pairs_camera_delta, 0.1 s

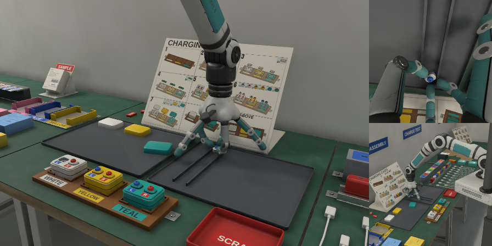R 87 69 850, -1 94 34, -21 -33 92, 26, tips 0 -21 133, 113 -36 129, 12 17 133, -12 17 133, -113 -37 129. Base. Camera 370, 2 -94 -35

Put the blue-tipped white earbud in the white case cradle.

position x=+0 y=+0 z=+0 rotation rx=+0.1 ry=+0.0 rz=+0.0 grip=-2 thumb thumb_x=+0 thumb_y=+2 thumb_z=+0 index index_x=+0 index_y=+0 index_z=+0 middle middle_x=-1 middle_y=-2 middle_z=+0 ring ring_x=+1 ring_y=-2 ring_z=+0 little little_x=+1 little_y=+0 little_z=+1 | base forward=+0 left=+0 turn_left=+0.0
